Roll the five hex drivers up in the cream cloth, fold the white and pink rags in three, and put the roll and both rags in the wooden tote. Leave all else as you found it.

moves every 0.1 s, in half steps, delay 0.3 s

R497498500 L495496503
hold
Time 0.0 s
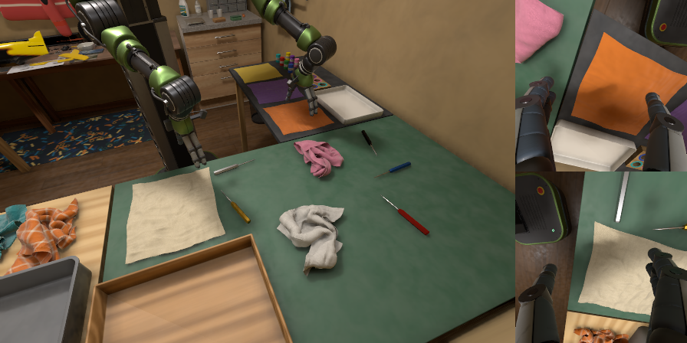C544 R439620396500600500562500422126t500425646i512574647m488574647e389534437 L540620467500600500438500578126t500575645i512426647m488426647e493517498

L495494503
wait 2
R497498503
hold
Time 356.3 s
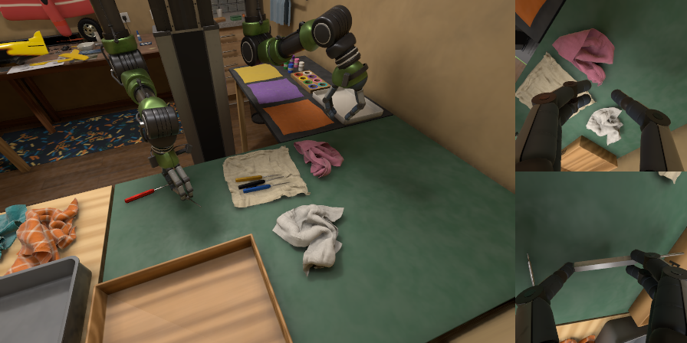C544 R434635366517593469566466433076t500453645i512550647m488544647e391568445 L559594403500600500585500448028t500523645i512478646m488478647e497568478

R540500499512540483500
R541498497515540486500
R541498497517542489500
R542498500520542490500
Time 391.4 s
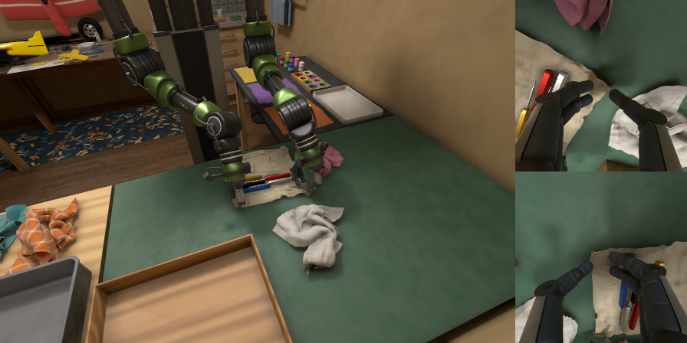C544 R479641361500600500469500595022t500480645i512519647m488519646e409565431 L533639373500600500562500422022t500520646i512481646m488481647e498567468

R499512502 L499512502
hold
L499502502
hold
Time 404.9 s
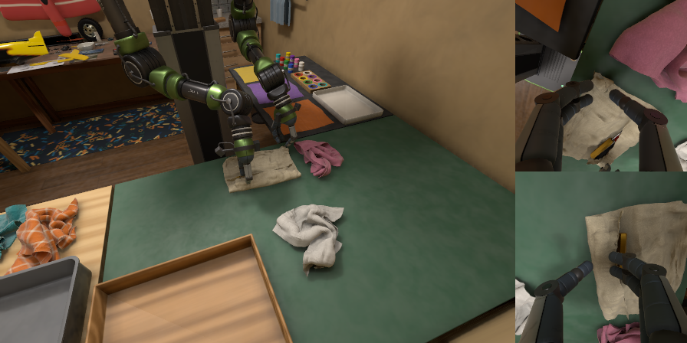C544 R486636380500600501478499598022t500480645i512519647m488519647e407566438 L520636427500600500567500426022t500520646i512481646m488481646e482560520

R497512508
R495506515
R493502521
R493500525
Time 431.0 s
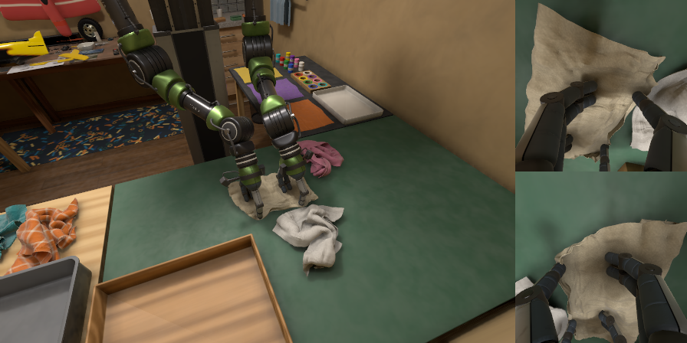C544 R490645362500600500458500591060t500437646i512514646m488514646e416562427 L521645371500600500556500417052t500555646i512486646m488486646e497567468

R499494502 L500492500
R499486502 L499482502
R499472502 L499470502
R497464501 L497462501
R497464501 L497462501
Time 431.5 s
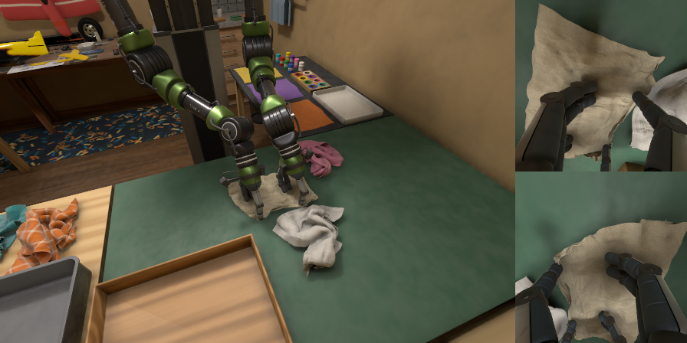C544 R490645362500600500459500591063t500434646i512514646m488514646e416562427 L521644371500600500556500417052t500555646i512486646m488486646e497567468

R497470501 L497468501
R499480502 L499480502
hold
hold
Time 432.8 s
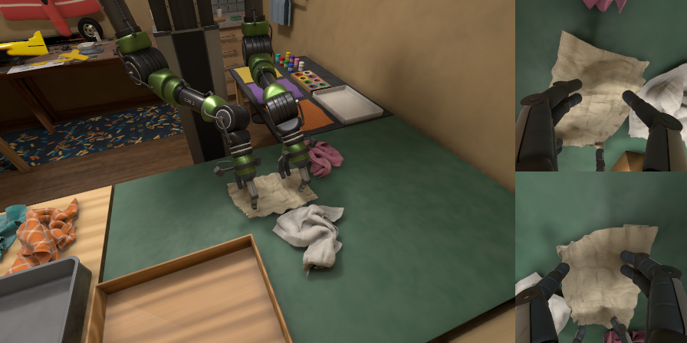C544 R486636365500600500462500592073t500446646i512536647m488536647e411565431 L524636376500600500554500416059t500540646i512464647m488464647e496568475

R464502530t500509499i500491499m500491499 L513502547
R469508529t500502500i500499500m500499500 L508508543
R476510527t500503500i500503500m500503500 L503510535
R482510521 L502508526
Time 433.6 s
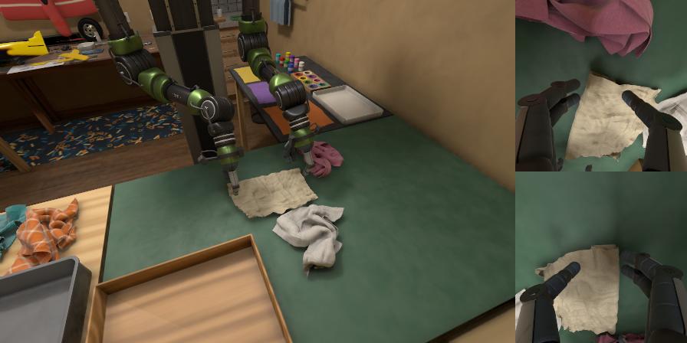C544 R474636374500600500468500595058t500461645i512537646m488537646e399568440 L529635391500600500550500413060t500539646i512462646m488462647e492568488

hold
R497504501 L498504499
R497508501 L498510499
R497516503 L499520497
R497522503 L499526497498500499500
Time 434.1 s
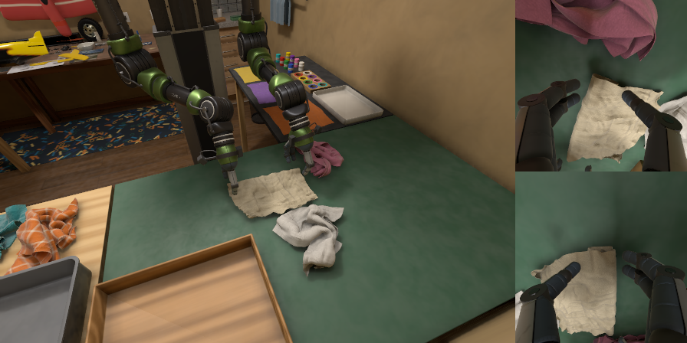C544 R474637375500600500468500595059t500461646i512538646m488538646e398568441 L529636392500600500550500413060t500539646i512462646m488462647e492568488

R499526504 L499530497
R499526504 L498530499
R499522504 L498526499
R497520501 L498522499
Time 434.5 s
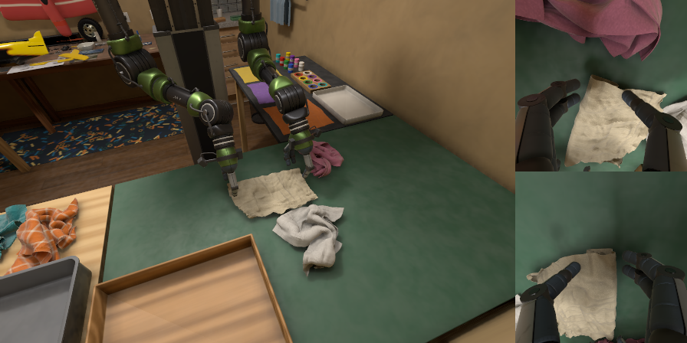C544 R473639375500600500468500595059t500461646i512538646m488538646e398568441 L529639392500600500550500413060t500539646i512462646m488462647e492568488

R497516501 L497516501
R497512501 L499512502
R499508502
hold
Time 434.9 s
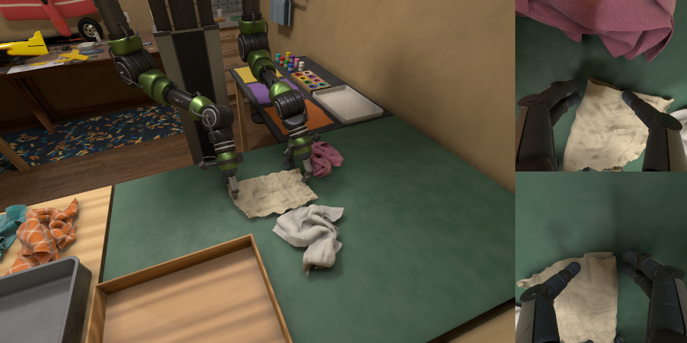C544 R473643375500600500468500595059t500461646i512538646m488538646e399568440 L529644392500600500550500413060t500539646i512462646m488462647e493568487

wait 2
Rt500504500i500496500m500496500 Lt500496500i500504500m500504500
Rt500505500i500495500m500495500 Lt500495500i500505500m500505500
Rt500505500 Lt500495500i500505500m500505500
Rt500505500i500495500m500495500 Lt500495500i500505500m500505500
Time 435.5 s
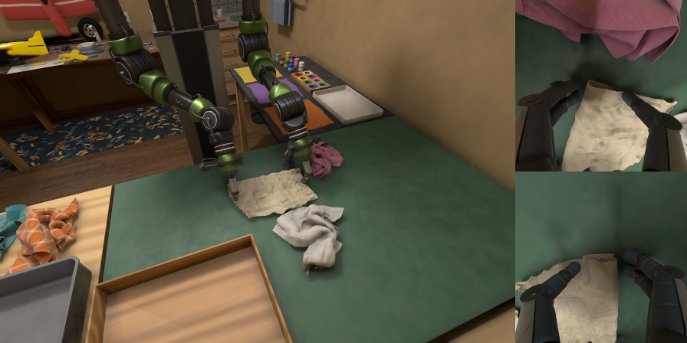C544 R473645375500600500468500595059t500461646i512538646m488538646e399568440 L529645392500600500550500413060t500539646i512462646m488462647e493568486

Rt500505500i500495500m500495500 Lt500495500i500505500m500505500
Rt500505500i500495500m500495500 Lt500495500i500505500m500505500
Rt500505500i500495500m500495500 Lt500495500i500505500m500505500
Rt500505500i500495500m500495500 Lt500494500i500505500m500505500
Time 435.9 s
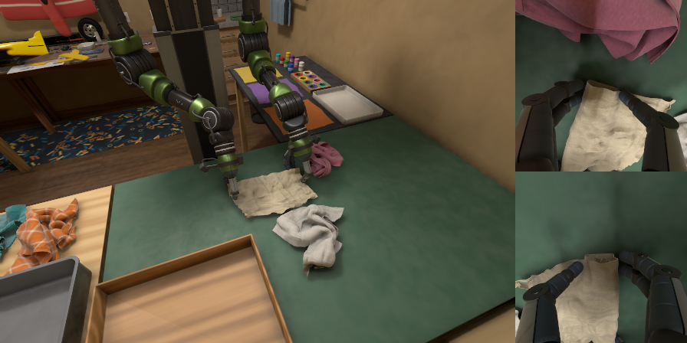C544 R473645375500600500468500595050t500466646i512533646m488533646e399568440 L529645392500600500550500413050t500534646i512467646m488467647e493568486

Rt500505500i500495500m500495500 Lt500494500i500505500m500505500
Rt500505500i500495500m500495500 Lt500494500i500505500m500505500
Rt500505500i500495500m500495500 Lt500494500i500505500m500505500
Rt500505500i500495500m500495500 Lt500494500i500505500m500505500
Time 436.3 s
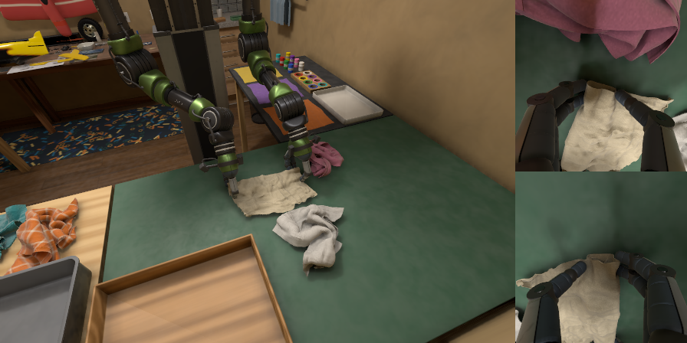C544 R473645375500600500468500595039t500471646i512527646m488527646e399568440 L529645392500600500550500413038t500528646i512473646m488473647e493568486

Rt500505500i500495500m500495500 Lt500494500i500505500m500505500
Rt500505500i500495500m500495500 Lt500494500i500505500m500505500
Rt500505500i500495500m500495500 Lt500494500i500505500m500505500
Rt500505500i500495500m500495500 Lt500494500i500505500m500506500
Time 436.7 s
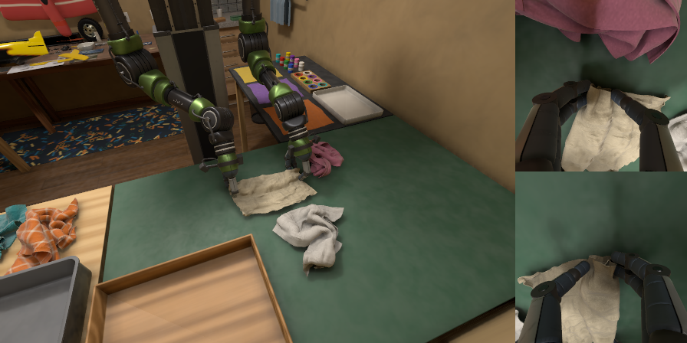C544 R473645375500600500468500595029t500476646i512522646m488522647e399568440 L529645392500600500550500413026t500522646i512479647m488478647e493568486

Rt500506500i500495500m500495500 Lt500494500i500505500m500506500
Rt500506500i500495500m500495500 Lt500494500i500505500m500506500
Rt500506500i500495500m500494500 Lt500494499i500505500m500506499
Rt500506500i500495500m500494500 Lt500494499i500505500m500507499
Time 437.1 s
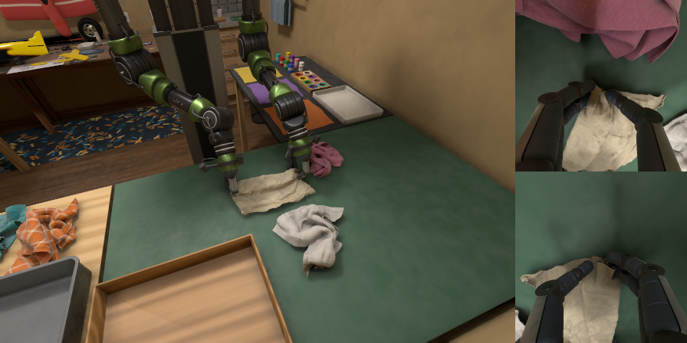C544 R473645375500600500468500595019t500481646i512516646m488517647e399568440 L529645392500600500550500413015t500515646i512484647m488482647e493568486

Rt500506500i500495500m500494500 Lt500494500i500505500
Rt500506499i500495500m500493499 Lt500495500i500505500m500506500
Rt500506499i500495500m500493499 Lt500495500i500506500m500506500
Rt500506500i500495500m500493499 Lt500499499i500506499m500507499
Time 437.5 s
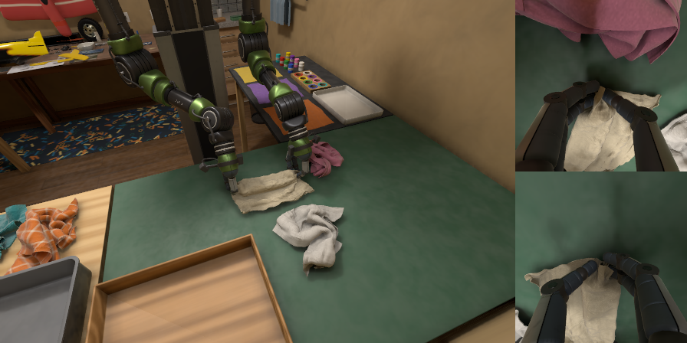C544 R473645375500600500468500595007t500487646i512510647m488512647e399568440 L529645392500600500550500413003t500509645i512490647m488488647e493568486

Ri500495500m500493499 Li500507499m500508499
Rt500500499i500495500m500493499 Li500507499m500509499
Rt500506497i500496498m500494497 Lt500497498i500503498m500504498
Rt500511495i500493496m500490495 Lt500492497i500506497m500507497
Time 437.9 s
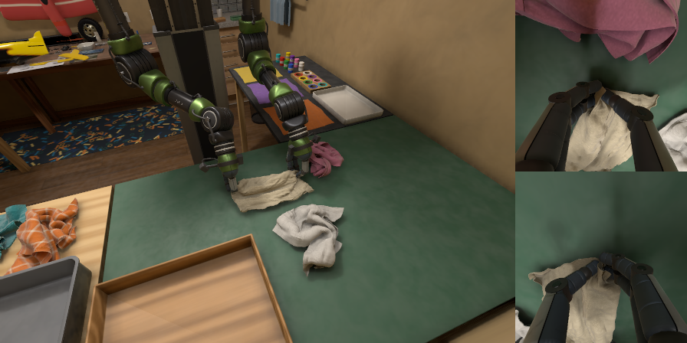C544 R473645375500600500468500595000t500491646i512505647m488507648e399568440 L529645392500600500550499413000t500507647i512493648m488491648e493568486

Rt500515494i500491496m500489495 Lt500487495i500508496m500509495
Ri500492496 Lt500486494i500510495m500511495
hold
hold
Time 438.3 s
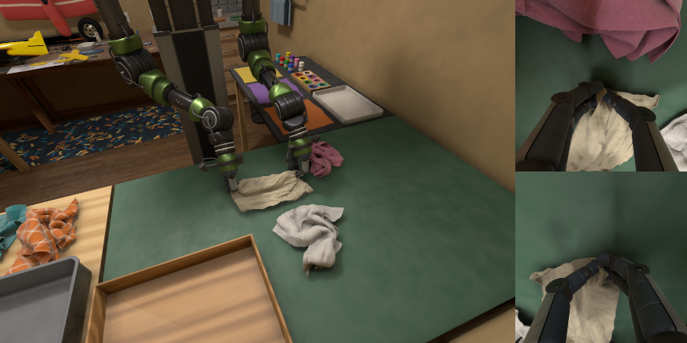C544 R473645376500600500468500595000t500492646i512502646m488506647e399568440 L529645392500600500550500413000t500508646i512495647m488493648e493568486

hold
Rt500519490i500487493m500483492 Lt500481490i500515492m500517492
Rt500527483i500481489m500477487 Lt500473484i500522488m500523488
Rt500528483i500480489m500476487 Lt500473483m500524487
hold
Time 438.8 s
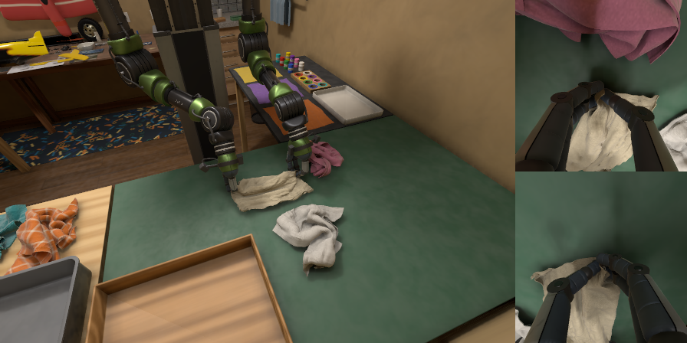C544 R473645375500600500468500595000t500493646i512502646m488506648e399568440 L529645392500600500550500413000t500506646i512495647m488493648e493568486

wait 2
R497496501 L498496499
R499490502i500483490 L498490499
R500480500 L497480501
R502474501 L495474502
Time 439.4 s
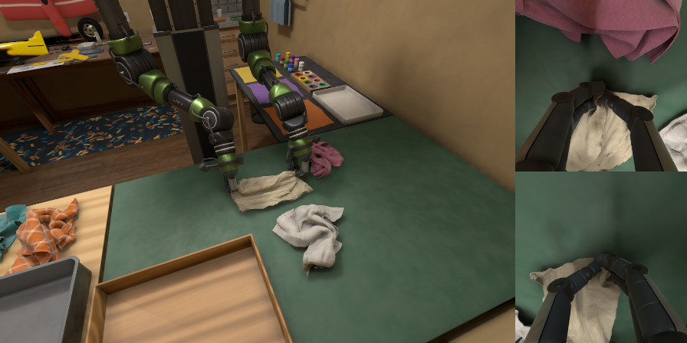C544 R473645375500600500468500595000t500494645i512499645m488506647e399568440 L529645392500600500550500413000t500504645i512497646m488493648e493568486

R502468501 L495468502
R501466503 L495466502500498500500
R501464503 L496464505500494500500
R499464504 L496464505500492500500
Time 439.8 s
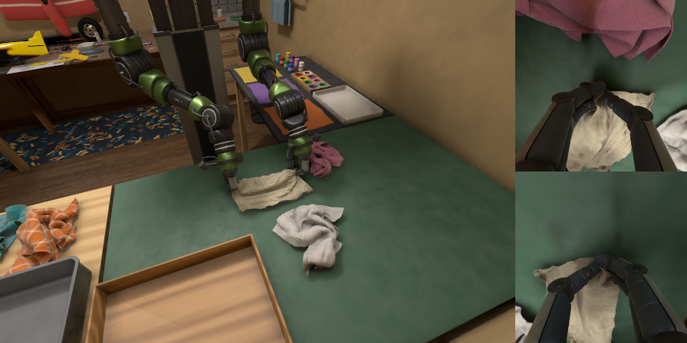C544 R473642375500600500468500595000t500494645i512499645m488506647e399568440 L529642392500600500550500413000t500504645i512497646m488493648e493568487

R499464504 L496464505500492500500
R499464504 L494464504500492500500
R499468504 L495468502
R499476504 L497474503500494500500
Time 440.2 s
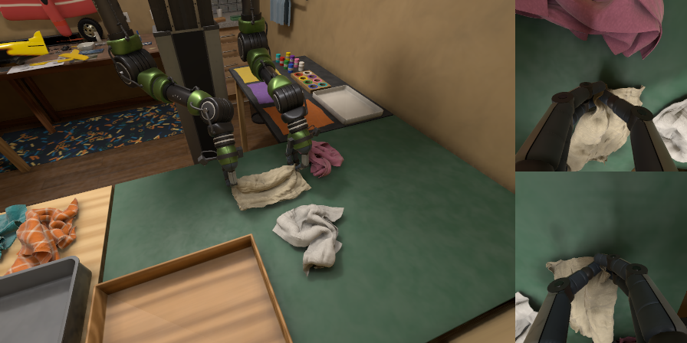C544 R474637376500600500468500595000t500494645i512499645m488506647e398568441 L528637392500600500552500414000t500503644i512497646m488493648e492568488

R499484502
hold
hold
hold
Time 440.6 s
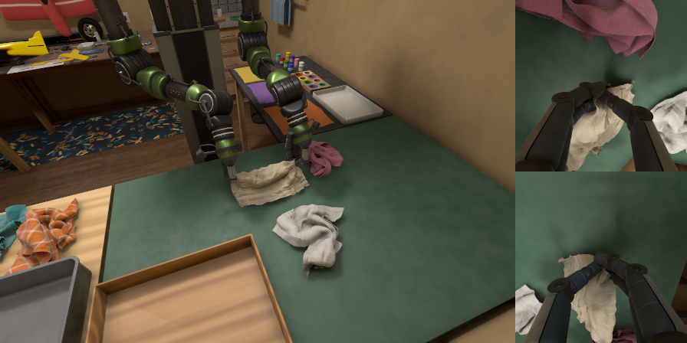C544 R474632376500600500468500595000t500494645i512499645m488506647e397568442 L528632392500600500555500416000t500503644i512497646m488493648e492568489

hold
hold
Lt500476485
hold
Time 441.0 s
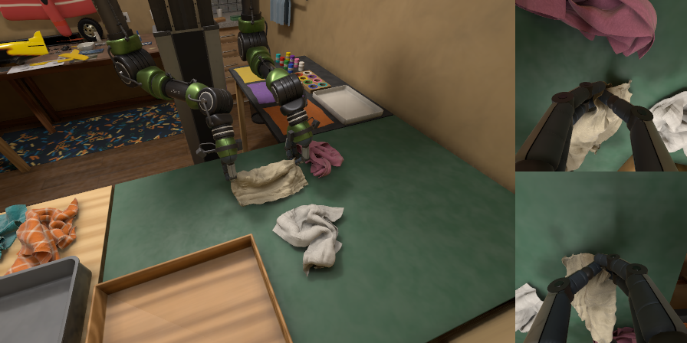C544 R474631376500600500468500595000t500494645i512499645m488506647e397568442 L528631392500600500556500417000t500503644i512497646m488493648e492568489

hold
hold
hold
hold
hold
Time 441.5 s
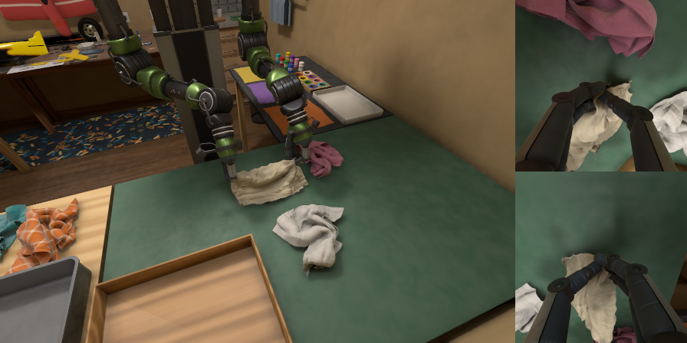C544 R474631376500600500468500595000t500494645i512499645m488506647e397568442 L528631392500600500556500417000t500503644i512497646m488493648e492568489

hold
hold
hold
hold
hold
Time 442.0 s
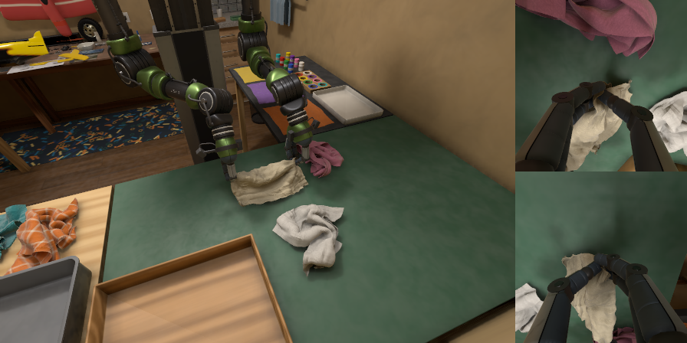C544 R474631376500600500468500595000t500494645i512499645m488506647e397568442 L528631392500600500556500417000t500503644i512497647m488493648e492568489

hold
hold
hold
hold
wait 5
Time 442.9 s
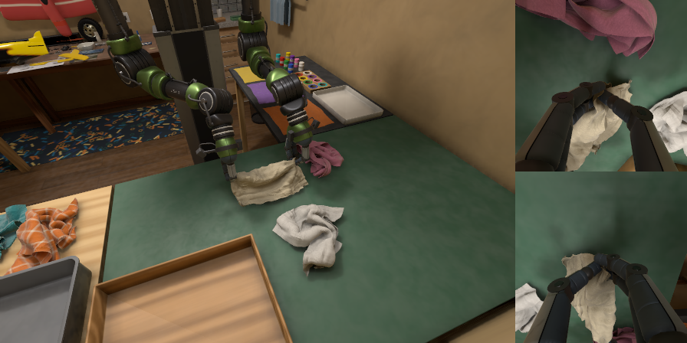C544 R474631376500600500468500595000t500494645i512499645m488506647e397568442 L528631392500600500556500417000t500503644i512497646m488493648e492568489

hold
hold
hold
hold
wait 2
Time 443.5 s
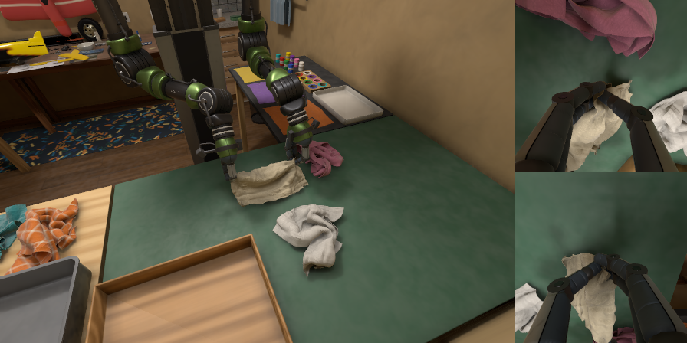C544 R474631376500600500468500595000t500494645i512499645m488506647e397568442 L528631392500600500556500417000t500503644i512497646m488493648e492568489

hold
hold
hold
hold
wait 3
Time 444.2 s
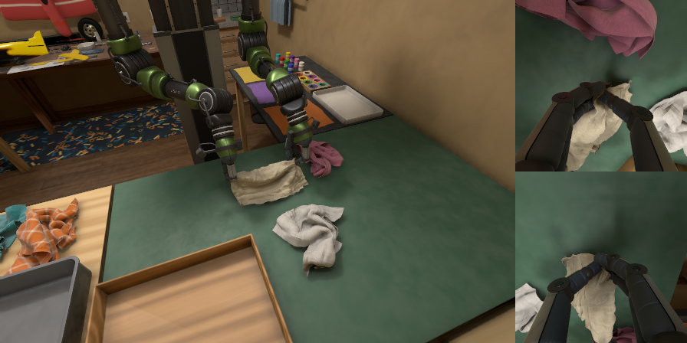C544 R474631376500600500468500595000t500494645i512499645m488506647e397568442 L528631392500600500556500417000t500503644i512497646m488493648e492568489

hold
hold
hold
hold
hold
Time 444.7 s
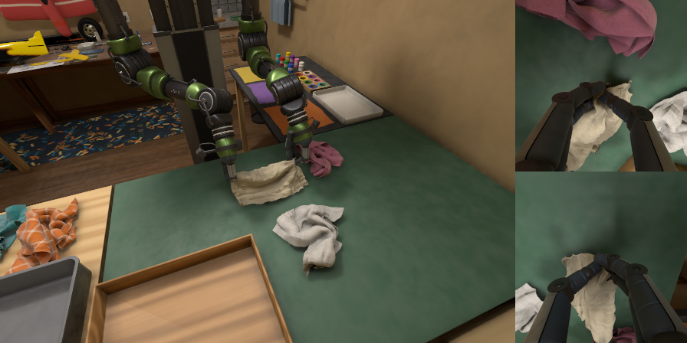C544 R474631376500600500468500595000t500494645i512499645m488506647e397568442 L528631392500600500556500417000t500503644i512497646m488493648e492568489

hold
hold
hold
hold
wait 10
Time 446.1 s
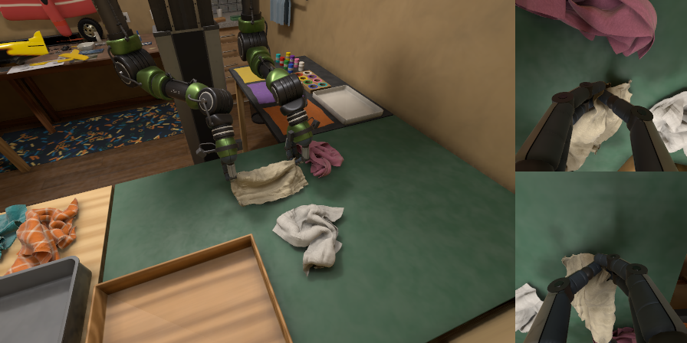C544 R474631376500600500468500595000t500494645i512499645m488506647e397568442 L528631392500600500556500417000t500503644i512497646m488493648e492568489

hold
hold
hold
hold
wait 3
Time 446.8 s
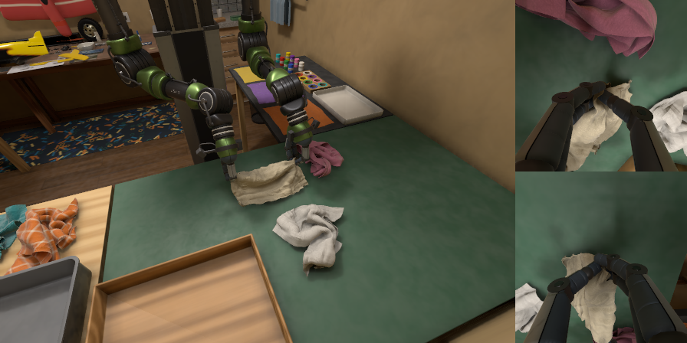C544 R474631376500600500468500595000t500494645i512499645m488506647e397568442 L528631392500600500556500417000t500503644i512497646m488493648e492568489

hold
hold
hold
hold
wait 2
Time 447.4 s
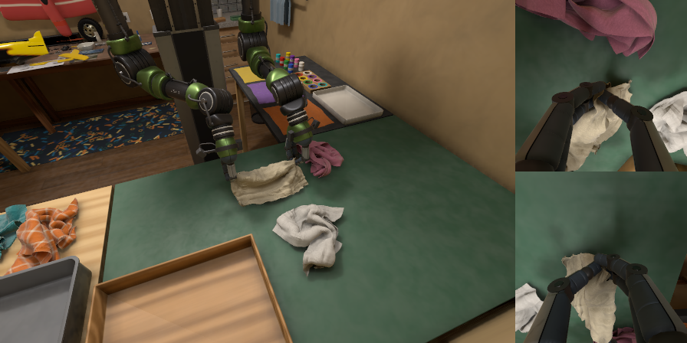C544 R474631376500600500468500595000t500494645i512499645m488506647e397568442 L528631392500600500556500417000t500503644i512497646m488493648e492568489

R497492501 L497490501
R497484501 L497484501
R497474501 L496474501
R496468501 L496468501
R496464501 L496462501
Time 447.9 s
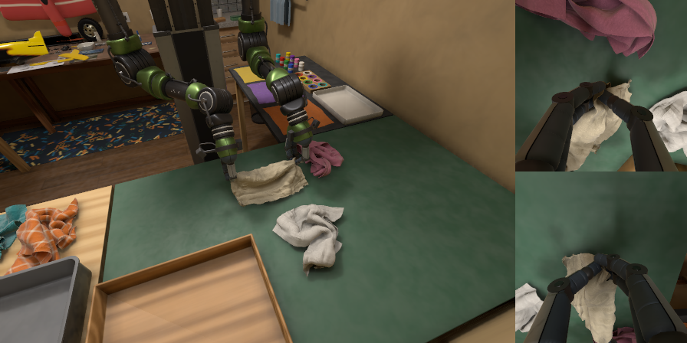C544 R474631376500600500468500595000t500494645i512499645m488506647e397568442 L528631392500600500556500417000t500503644i512497646m488493648e492568489

R496460501 L496460501
R496460501498502499500 L496458501
R496460501 L496460501
R489462500 L490460499500502500500
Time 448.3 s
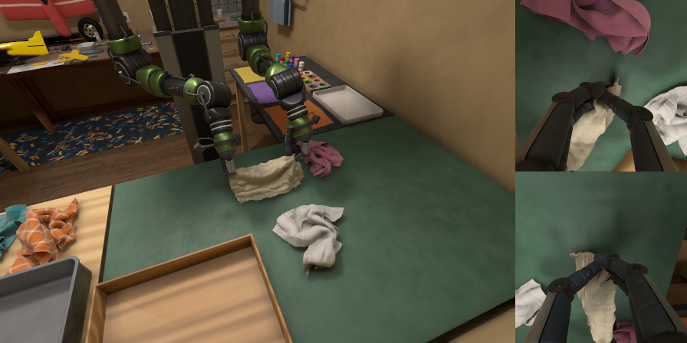C544 R473626376500600500468500595000t500494645i512499645m488506647e397568442 L527626392500600500556500417000t500503644i512497646m488493648e492568490

R483464500500502500500 L483464500
R473466499500504500500 L473466499
R465468498500506500500 L464468500500502500500
R458468498500506500500 L458468500
